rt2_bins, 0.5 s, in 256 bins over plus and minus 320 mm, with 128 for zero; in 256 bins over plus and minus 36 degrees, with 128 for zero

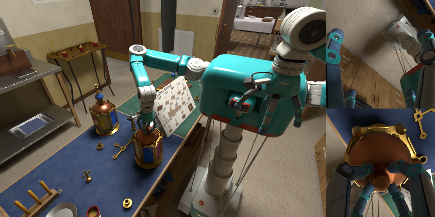R 357 -385 1041, 2 -6 -100, -95 -32 0, 32, tips 0 -22 123, 24 0 123, 0 23 122, -22 0 123. L 414 67 1359, 0 0 -100, 0 -100 0, 126, tips 0 73 123, 73 0 123, 0 -73 123, -73 0 123. Base. Camera 857 11 1645, -69 -41 -60, -51 86 -1

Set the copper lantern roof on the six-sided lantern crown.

0 128 128 125 128 128 128 220 128 128 128 128 128 128 128 128 128 128 128 128 128 128 128 128 128 128 0 128 128 128 128 128 128 128 128 128 128 128 128 128 128 128
